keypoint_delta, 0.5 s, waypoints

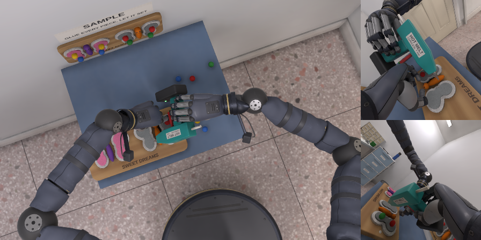R -8 1240 194, -72 69 5, -68 -69 -24, 22, tips 15 27 125, 21 64 125, 4 63 125, -13 62 122, -29 60 109. L -92 1334 179, 0 100 0, -94 0 -34, 13, tips 17 -27 107, 18 -66 108, 7 -44 74, -10 -41 65, -22 -40 58. Base. Camera 2164, 0 99 14, 100 0 0

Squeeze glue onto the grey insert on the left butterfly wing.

R482515495488488496509509503t498533487i500484494m499492497r500496499l502499499 L495491498505499502496499499t500500500i500500500m500500499r500501501l501500500 B500500499
